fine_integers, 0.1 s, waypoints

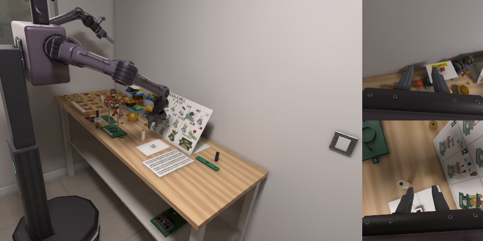R 513 -325 115, 13 44 -89, 97 -23 2, 37. L 618 365 526, 75 -23 -62, -30 -96 0, 37. Base. Camera -278 -1312 721, 66 63 -40, 72 -69 10
51335,-32518,11495,-22011,-17455,-5595,3691,61833,36527,52603,26820,-4049,13017,3693,0,0,0

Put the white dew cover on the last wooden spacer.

49347,-36501,9129,-20796,-18787,-4955,3691,61858,36598,52571,26915,-3905,12996,3693,-9,57,7
